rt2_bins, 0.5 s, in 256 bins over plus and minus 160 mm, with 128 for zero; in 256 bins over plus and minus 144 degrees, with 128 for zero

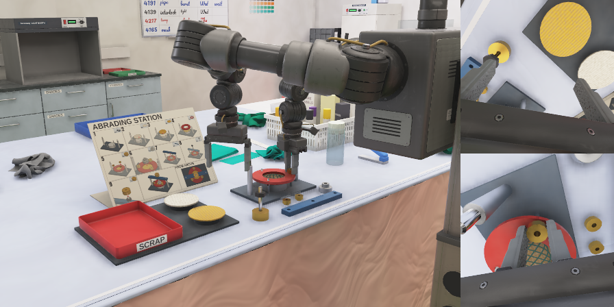R 555 -95 74, 0 0 -100, -98 18 0, 27. L 519 234 172, 0 0 -100, 90 44 0, 110. Base. Camera -500 1137 596, 72 -64 -28, -67 -74 -2

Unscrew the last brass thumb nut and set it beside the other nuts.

0 128 128 128 128 128 184 223 128 128 128 128 128 128 0 128 128 128
